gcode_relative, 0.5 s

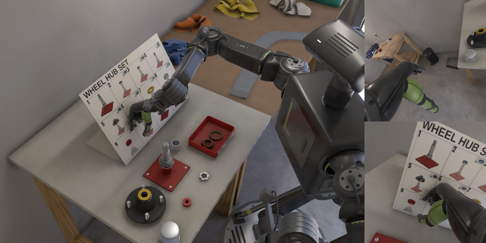R 559 -219 96, 22 21 -95, 70 -71 0, 28, tips 15 17 125, 15 76 126, 6 44 74, -10 40 66, -21 39 60. L 400 361 224, 0 0 -100, -100 0 0, 96, tips 15 12 123, 21 -106 124, 4 -106 125, -13 -107 122, -28 -104 102. Base. Camera 539 612 989, -11 -68 -72, -99 16 0

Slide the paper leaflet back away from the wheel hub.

T1 G91 G1 X-28.0 Y7.0 Z-6.1 A-0.1 B0.0 C-1.4 S28.4
